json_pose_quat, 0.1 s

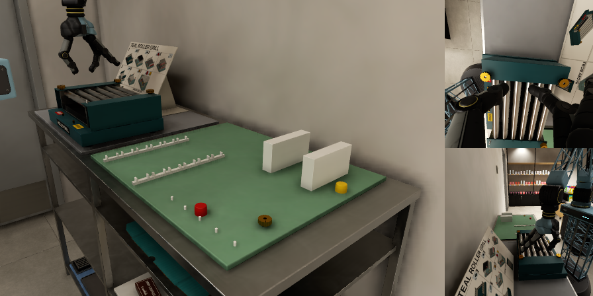R 641 252 213, 1 2 -100, 95 -33 1, 38, tips 0 -32 176, 30 125 157, 0 29 178, -30 119 162. Base. Camera -227 -853 384, 81 47 -36, 50 -86 0
{"arm": {"position": [0.641, 0.252, 0.213], "rotation": [0.003, -0.814, -0.581, -0.010], "gripper": 0.038, "thumb": [0.000, -0.032, 0.176], "index": [0.030, 0.125, 0.157], "middle": [0.000, 0.029, 0.178], "ring": [-0.030, 0.119, 0.162]}, "base": [0.000, 0.000, 0.000]}

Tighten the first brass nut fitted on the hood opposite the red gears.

{"arm": {"position": [0.651, 0.249, 0.214], "rotation": [0.001, -0.713, -0.701, -0.012], "index": [0.030, 0.124, 0.157], "middle": [0.000, 0.030, 0.178], "ring": [-0.030, 0.124, 0.158]}}
